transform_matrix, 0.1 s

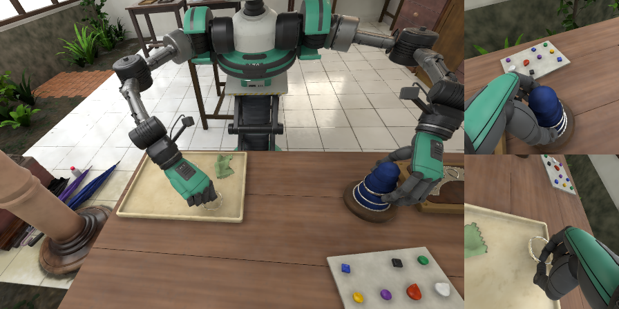R 644 -119 35, 0 -1 -100, 48 87 -1, 0, tips 18 38 106, 19 53 107, 7 45 63, -10 42 56, -22 42 51. L 607 320 81, -4 -46 -88, -100 -2 6, 66, tips 15 -6 124, 21 -86 126, 4 -86 126, -13 -87 122, -27 -88 109. Base. Camera 951 39 515, -70 -14 -70, -11 99 -9
right matrix: -0.875 0.484 -0.001 0.644 0.484 0.875 -0.012 -0.119 -0.005 -0.011 -1.000 0.035; gripper: 0.000; thumb: 0.018 0.038 0.106; index: 0.019 0.053 0.107; middle: 0.007 0.045 0.063; ring: -0.010 0.042 0.056; little: -0.022 0.042 0.051
left matrix: 0.050 -0.998 -0.043 0.607 -0.885 -0.024 -0.464 0.320 0.462 0.061 -0.885 0.081; gripper: 0.066; thumb: 0.015 -0.006 0.124; index: 0.021 -0.086 0.126; middle: 0.004 -0.086 0.126; ring: -0.013 -0.087 0.122; little: -0.027 -0.088 0.109
base: 0.000 0.000 0.000

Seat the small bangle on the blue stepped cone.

right matrix: -0.875 0.484 -0.001 0.644 0.484 0.875 -0.011 -0.119 -0.004 -0.011 -1.000 0.035; thumb: 0.018 0.041 0.104; index: 0.020 0.049 0.105; ring: -0.010 0.043 0.056; little: -0.022 0.042 0.050
left matrix: 0.050 -0.998 -0.044 0.607 -0.885 -0.024 -0.464 0.320 0.462 0.062 -0.885 0.081; gripper: 0.048; thumb: 0.015 -0.017 0.125; index: 0.021 -0.083 0.126; middle: 0.004 -0.084 0.126; ring: -0.013 -0.082 0.122; little: -0.028 -0.083 0.109
